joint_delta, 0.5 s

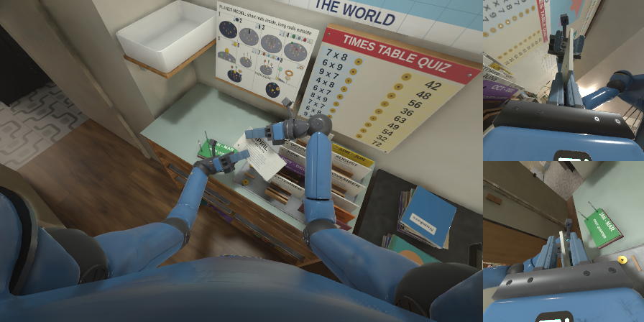R joints -3 18 102 65 -93 163, 548 10 276, 12 91 -39, 71 -36 -61, 28. L joints -1 13 58 -56 96 -61, 502 21 218, 6 -83 56, -71 36 61, 9. Torso joints 710. Base. Camera 99 6 821, 52 4 -85, 8 -100 0

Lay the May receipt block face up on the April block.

R548495531510444490500 L531498486489506515492 B500500500
